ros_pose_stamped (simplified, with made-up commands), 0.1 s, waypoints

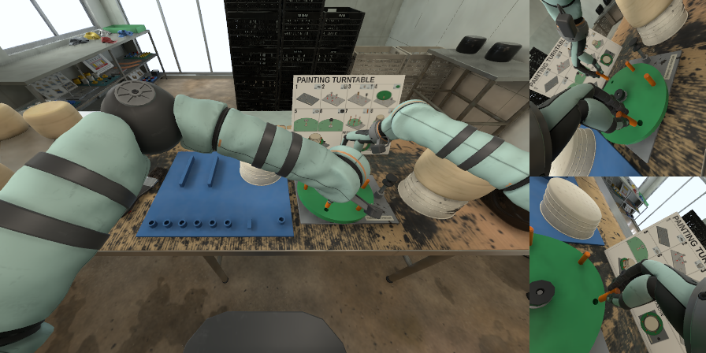R 584 -271 977, 0 1 -100, 87 50 1, 3, tips 12 32 104, 20 47 105, 5 48 106. L 419 -180 977, 0 0 -100, -86 50 0, 3, tips 12 -31 105, 21 -46 106, 5 -47 105. Base. Head 0 40. Camera 147 -2 1361, 67 0 -74, 0 -100 0
right_pose: {position: {x: 0.5840, y: -0.2708, z: 0.9774}, orientation: {x: 0.499, y: 0.866, z: 0.003, w: 0.001}}
right_gripper: {position: 0.0034}
right_thumb: {thumb_x: 0.0125, thumb_y: 0.0315, thumb_z: 0.1044}
right_index: {index_x: 0.0200, index_y: 0.0467, index_z: 0.1051}
right_middle: {middle_x: 0.0049, middle_y: 0.0483, middle_z: 0.1056}
left_pose: {position: {x: 0.4191, y: -0.1797, z: 0.9770}, orientation: {x: -0.499, y: 0.867, z: 0.000, w: 0.002}}
left_gripper: {position: 0.0030}
left_thumb: {thumb_x: 0.0123, thumb_y: -0.0309, thumb_z: 0.1046}
left_index: {index_x: 0.0209, index_y: -0.0456, index_z: 0.1062}
left_middle: {middle_x: 0.0053, middle_y: -0.0473, middle_z: 0.1049}
base: {forward: 0.0000, left: 0.0000, turn_left: 0.000}
head: {pan: 0.000, tilt: 0.700}

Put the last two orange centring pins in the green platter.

right_pose: {position: {x: 0.5838, y: -0.2717, z: 0.9712}, orientation: {x: 0.499, y: 0.866, z: 0.011, w: 0.002}}
right_gripper: {position: 0.0000}
right_thumb: {thumb_x: 0.0125, thumb_y: 0.0419, thumb_z: 0.1007}
right_index: {index_x: 0.0189, index_y: 0.0422, index_z: 0.1034}
right_middle: {middle_x: 0.0046, middle_y: 0.0420, middle_z: 0.1027}
left_pose: {position: {x: 0.4196, y: -0.1806, z: 0.9713}, orientation: {x: -0.499, y: 0.866, z: -0.019, w: -0.005}}
left_gripper: {position: 0.0006}
left_thumb: {thumb_x: 0.0152, thumb_y: -0.0439, thumb_z: 0.1000}
left_index: {index_x: 0.0181, index_y: -0.0364, index_z: 0.1026}
left_middle: {middle_x: 0.0050, middle_y: -0.0421, middle_z: 0.1027}
base: {forward: -0.0003, left: 0.0003, turn_left: 0.001}
head: {pan: -0.014, tilt: 0.698}
